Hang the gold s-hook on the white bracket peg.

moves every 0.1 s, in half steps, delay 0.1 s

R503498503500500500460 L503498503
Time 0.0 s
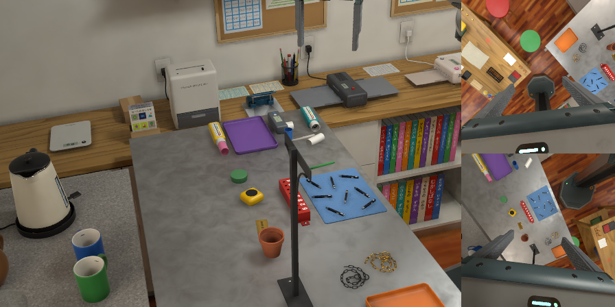C531 R550637597500600499593499462128e624592563 L664635507500600500407500537128e747577525

R504502500500500500460
R506508495500500500460e509500496
R513524485500500500460e523496492
R520542476500502500460e532506483
R528564464500502500478e538528468
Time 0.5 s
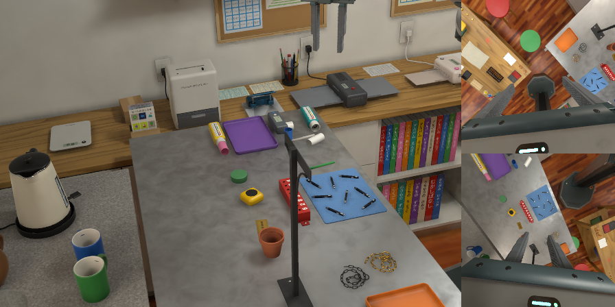C531 R551639595501600499593499463039e626591562 L664634507500600500407500537128e747577525

R534584454
R536600444501502502500 L504498500
R539608441
R540612438500504500500
R542612437500504500500
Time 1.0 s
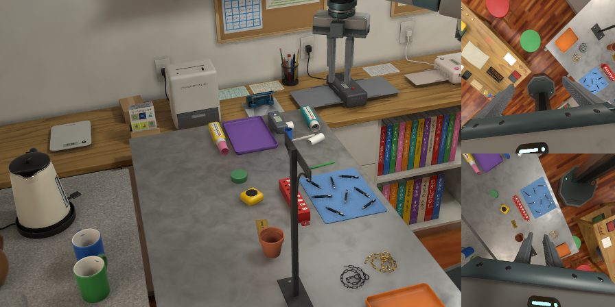C531 R558661583500600500592500461028e636604552 L664635506500600500407500537128e747577525

R543612439e551580457
R545614438500504500500e554576463
R543614439
R542614437
R542614437498502501500
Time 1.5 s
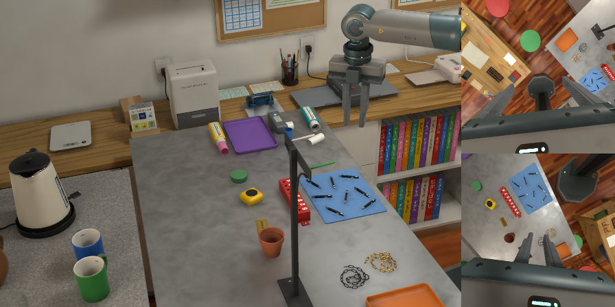C531 R566683571500600500591500458028e645617545 L664634507500600500407500537128e747577525

R541614436498504501500
R542614437
R540614438500504500500e551570486
R539610441e541518495
R538606443500502500500e525474502
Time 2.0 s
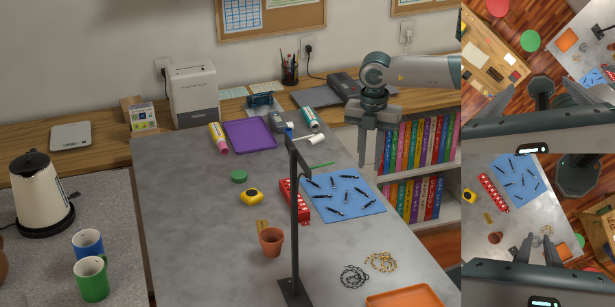C531 R574707558500600501590500456028e656634541 L664634506500600500407500537128e747577525

R535604445498502501500e511464504
R534610450498504501500e507488501
R530618454e503526497
R526624460e488532497
R523628468498502501500e485546496
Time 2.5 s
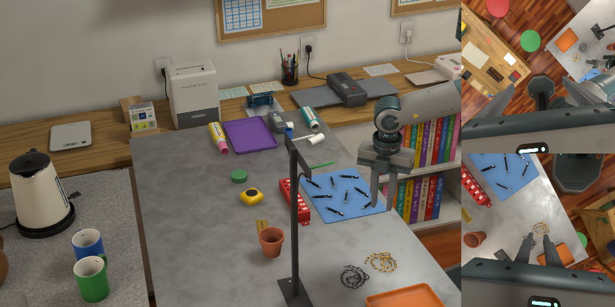C531 R581731547500600500589500454028e660631541 L664634507500600500407500537128e747577525

R518628477498504501500e479558496
R513620485e483570497
R507604492
R505582496
R502556499
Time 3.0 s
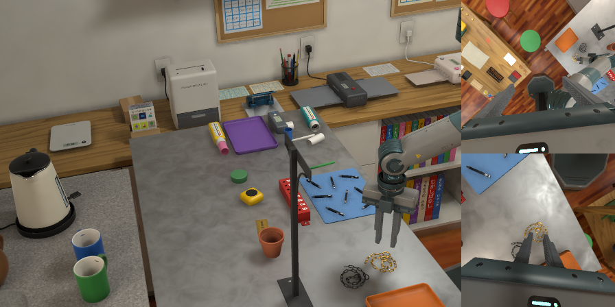C531 R583756542500600500588500453028e656643540 L664634506500600500407500537128e747577525

R503536501
hold
hold
R501500502
hold
hold
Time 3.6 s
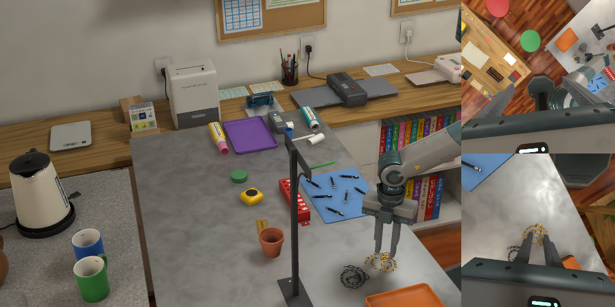C531 R584763542500600500588500453028e655649540 L664634507500600500407500537128e747577525

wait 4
R503496503
hold
R503496503
hold
hold
R501502502
R499508503
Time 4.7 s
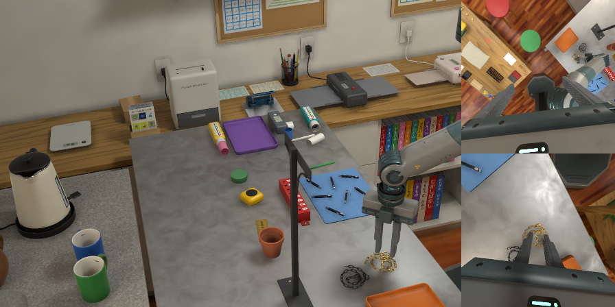C531 R584763542500600500588500453028e655649540 L664634507500600500407500537128e747577525

R499518503
R499524503500502500500
R499526503
R499524503
R499518503
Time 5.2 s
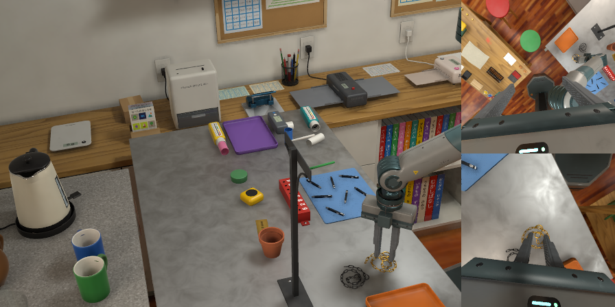C531 R583767542500600500588500452028e654651540 L664634506500600500407500537128e747577525

R501512502
hold
hold
hold
R501498502501500502472
hold
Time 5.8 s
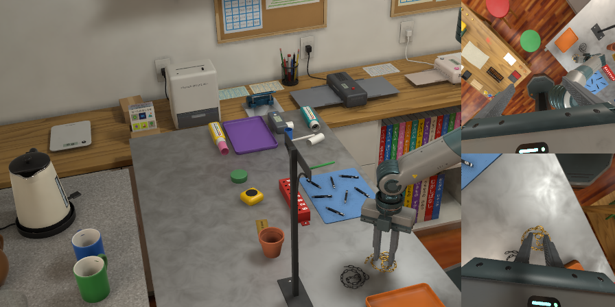C531 R583769542500600500588500452028e654653540 L664634507500600500407500537128e747577525

hold
hold
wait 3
R503490503
R503480503
R501460502504496498500
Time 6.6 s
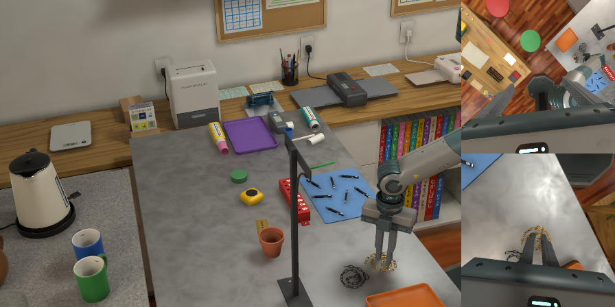C531 R583769542499600500588501452017e654654540 L664634506500600500407500537128e747577525

R496444502512492497500
R484430503521484493500
R469424505529478491500
R452426510533476492500
R440432514535474491500
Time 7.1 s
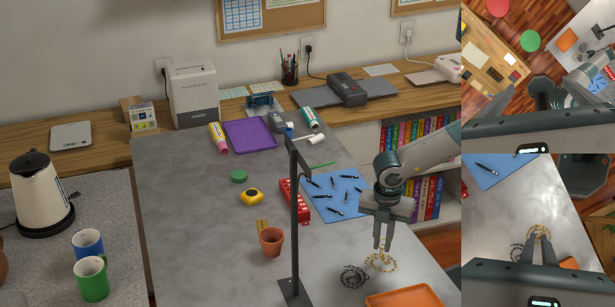C531 R580757542503599512592502461017e654649540 L664634507500600500407500537128e747577525

R441444515534476493500
R449454514530480493500
R465466511522484495500
R477476508514490496500e468506508
R489486505506494499500e480502505
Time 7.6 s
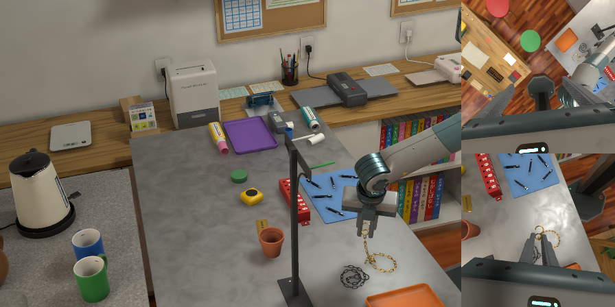C531 R569747545504594534597504476017e644651541 L664635506500600500407500537128e747577525

hold
hold
hold
hold
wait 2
Re503526501
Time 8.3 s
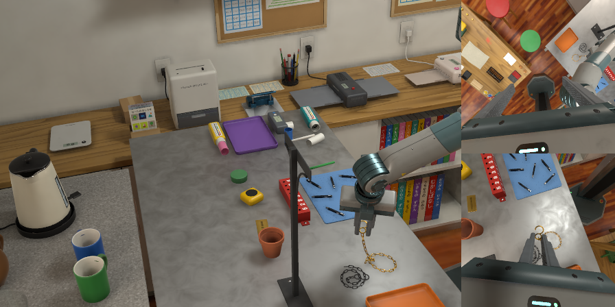C531 R568746545504593536597505478017e643650542 L664634506500600500407500537128e747577525

Re512550501
Re517572503
Re516576506
Re513578510
Re508576512
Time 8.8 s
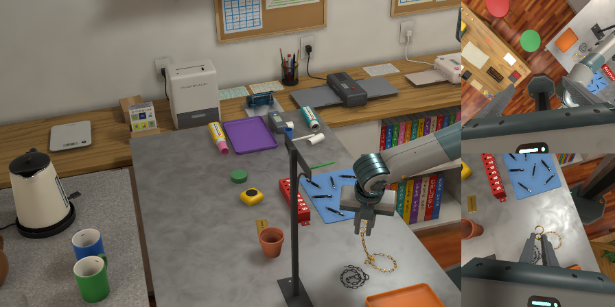C531 R568746545504593536597505478017e646659542 L664634506500600500407500537128e747577525

Re505578515
Re497578519
Re496576521
Re491574524
Re485572526
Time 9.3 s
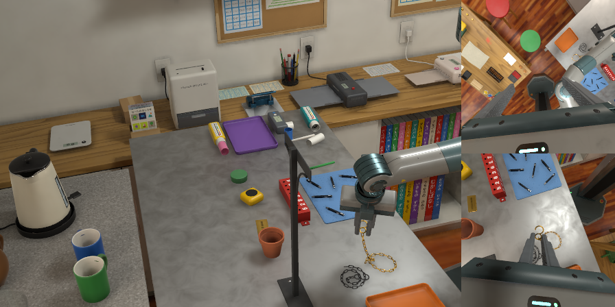C531 R568746545503593536597505478017e648675545 L664634507500600500407500537128e747577525

Re482570528
Re479568531
Re475566533
Re472564536
Re468560536
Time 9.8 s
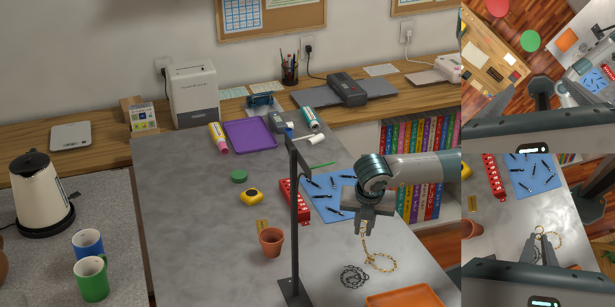C531 R568746545503593536597505478017e645692552 L664634507500600500407500537128e747577525

R503498503500500500500e469552534
R503496501501498502500e482536523
R503490501501494508500
R502482499503490516500
R504474498504484524500
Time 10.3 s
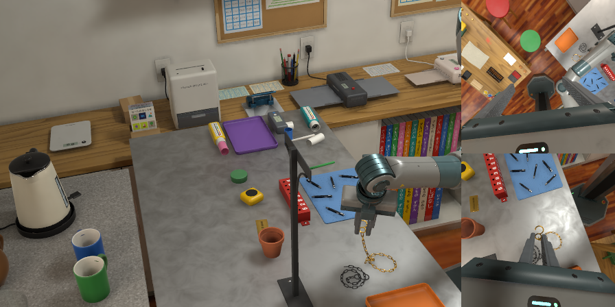C531 R568745545499593536598509481017e644701557 L664634507500600500407500537128e747577525

R504466498508480533500
R504458498510476537500
R504452498510474542500e565538519
R503450501509472540500e554552533
R506448504509472540500e535568550
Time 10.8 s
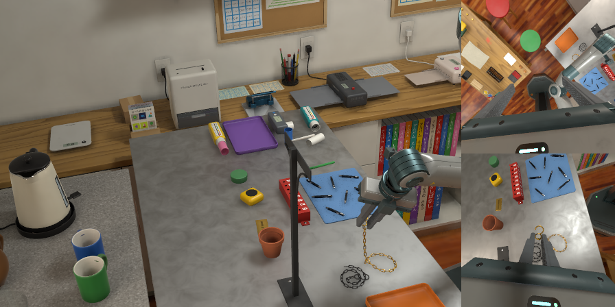C531 R568737544469587539594534498017e657708560 L664634506500600500407500537128e747577525

R506446504510470537500e514578562
R506442504510468537500e506574563
R505440502511468535500e501566561
R507436501511466535500e507554554
R508432503513466534500e503548551
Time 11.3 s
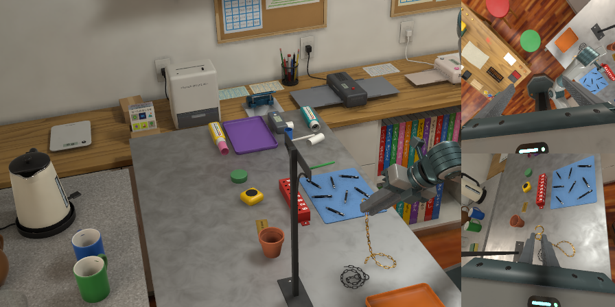C531 R569726544442574534581555519017e660721570 L664634507500600500407500537128e747577525

R506430504513466534500e499546551
R506426504514464531500e495542548
R506424504516464530500e494536544
R504420505519464527500e492530541
R505418506520464526500e488526536
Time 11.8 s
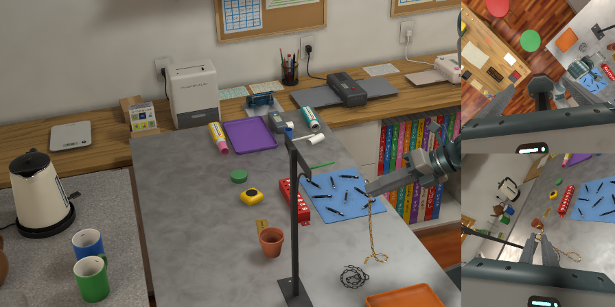C531 R570711544420555522559568543017e661730581 L664634506500600500407500537128e747577525

R505414506522464525500e482522532
R505410506525464526500e475518528
R504406505527466525500e469512523
R501404506528468525500e461508515
R497402508530470524500e453500508
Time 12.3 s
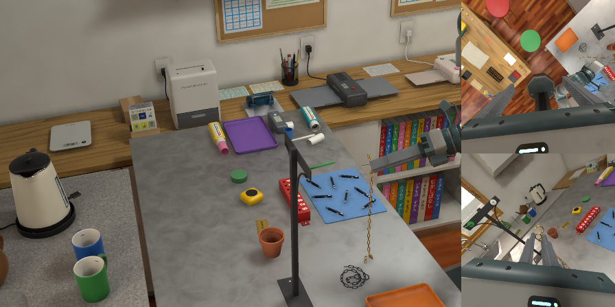C531 R571691545407535506529566569017e656735588 L664634507500600500407500537128e747577525

R490400507532472523500e444494501
R482402504534472522500
R471410498536474521500
R460424494538476520500
R450440485538478520500
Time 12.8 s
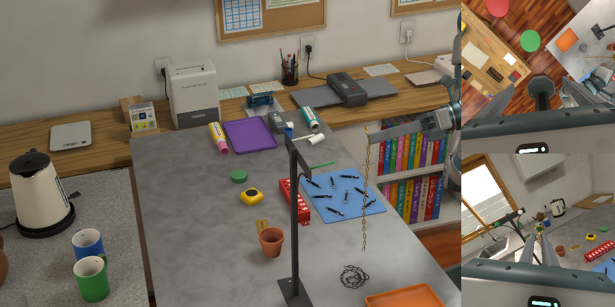C531 R567674545403522495507551586017e646734588 L664634507500600500407500537128e747577525

R441458480540478521500
R434476475540480521500e413496541
R430486472542482521500e412496548
R430496470539482520500e415494549
R432498469539484518500e423492548
